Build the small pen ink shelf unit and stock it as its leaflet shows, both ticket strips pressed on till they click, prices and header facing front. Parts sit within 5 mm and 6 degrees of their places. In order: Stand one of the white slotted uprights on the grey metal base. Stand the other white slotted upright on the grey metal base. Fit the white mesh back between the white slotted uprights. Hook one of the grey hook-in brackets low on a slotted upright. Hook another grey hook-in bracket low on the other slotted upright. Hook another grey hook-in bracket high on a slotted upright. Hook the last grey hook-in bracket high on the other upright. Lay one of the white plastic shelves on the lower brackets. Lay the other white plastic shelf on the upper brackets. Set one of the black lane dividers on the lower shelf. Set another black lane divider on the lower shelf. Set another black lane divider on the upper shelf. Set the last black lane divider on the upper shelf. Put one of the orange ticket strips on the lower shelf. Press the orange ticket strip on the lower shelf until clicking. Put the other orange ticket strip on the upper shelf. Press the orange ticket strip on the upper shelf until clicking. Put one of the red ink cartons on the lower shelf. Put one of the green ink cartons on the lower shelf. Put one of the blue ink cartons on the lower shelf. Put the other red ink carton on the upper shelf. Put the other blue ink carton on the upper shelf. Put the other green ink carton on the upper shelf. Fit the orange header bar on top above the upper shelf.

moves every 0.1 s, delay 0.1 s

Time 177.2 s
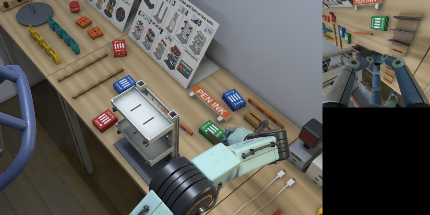C552 R548761414465577554517561423000t500494645i506502644m492506647e509676330

R473447522503491484500
R468451521503490486500
R464454520502489487500
R460457519502488487500
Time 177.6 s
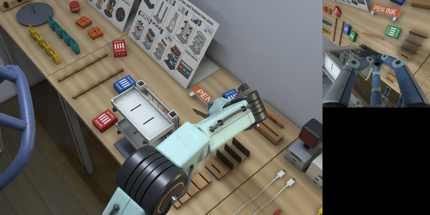C552 R537738423477582553541558429000t500494645i506502644m492506647e495663329

R456461518503488488500
R451465516503487489500
R448469514502485489500
R445473512501484489500
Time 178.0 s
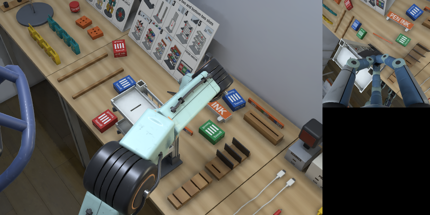C552 R514719431483583552566549443000t500494645i506502644m492506647e481654326

R443479509500483490500
R440484507500481490500
R441488504499480489500
R440493500499478488500
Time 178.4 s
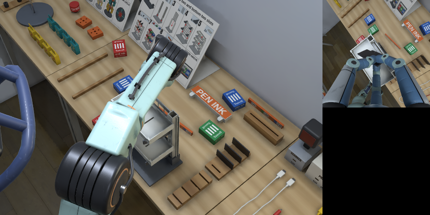C552 R489710435484586548586536464000t500494645i506502644m492506647e471649323

R439499496498476487500
R446505492497474485500
R453510489497472484500
R463514486497471483500
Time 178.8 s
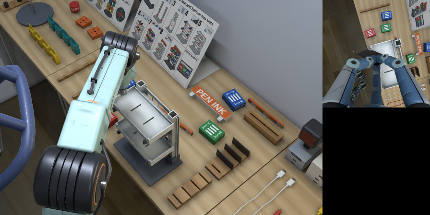C552 R464711432488591540599514499000t500494645i506502644m492506647e462646321

R475516485496471482500
R484519485495471482500
R491522485495472482500
R497523486495472482500
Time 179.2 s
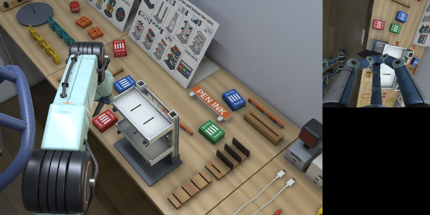C552 R454717426497595532593491537000t500494645i506502644m492506647e457645320

R501523486494472482500
R504522487493472482500
R506522488493472482500
R507521490493472482500
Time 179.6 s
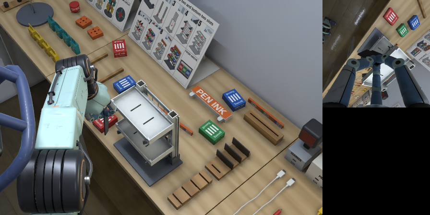C552 R455729419513596525558472577000t500494645i506502644m492506647e455645320

R508521491492472482500
R507519492491472483500
R507518493491472483500
R507517495491472483500
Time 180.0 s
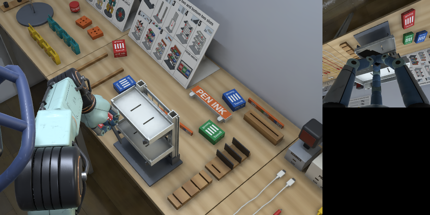C552 R459738415529593523511473596000t500494645i506502644m492506647e453646321

R506515496490472483500
R504514497490472484500
R504514499490473484500
R503513500490473484500
